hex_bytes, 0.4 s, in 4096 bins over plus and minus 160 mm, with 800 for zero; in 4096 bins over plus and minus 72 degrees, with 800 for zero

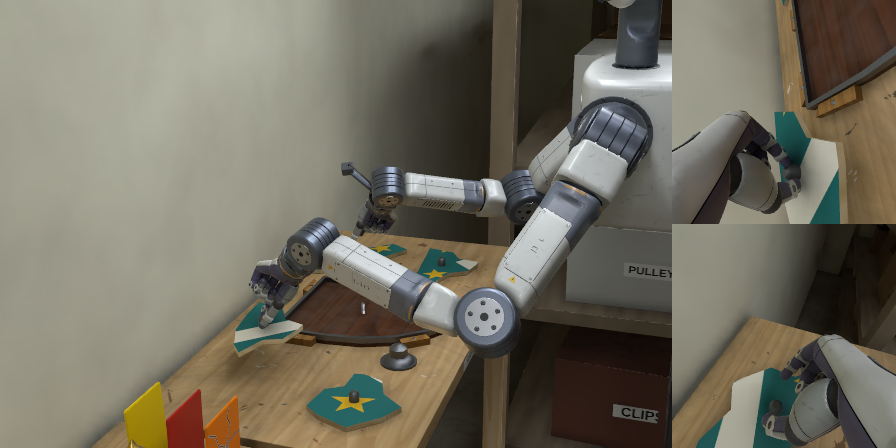R 27 730 1990, -47 86 18, 37 0 93, 27, tips 15 17 125, 15 76 125, 6 43 74, -10 40 66, -21 39 59. L -157 702 1494, -51 85 -8, 13 -1 -99, 6, tips 15 -30 125, 16 -58 126, 6 -44 68, -10 -41 61, -22 -40 54. Camera 791, -1 33 94, 100 3 0

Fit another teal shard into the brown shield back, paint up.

8007FF800800800800B718008008008008008008008008008008008008008008009D470A69E6A28015A7FFF8008008008008008008008008007F47F47F1800800800
